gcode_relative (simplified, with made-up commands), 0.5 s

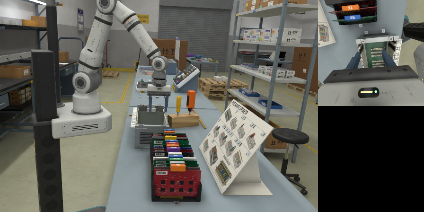R 346 -268 199, 0 0 -100, -91 42 0, 64. Base. Camera -250 -1379 549, 46 85 -26, 88 -46 5

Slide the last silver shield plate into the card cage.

G91 G1 X-38.5 Y-117.5 Z0.3 A0.4 B-0.2 C0.0 S64.4
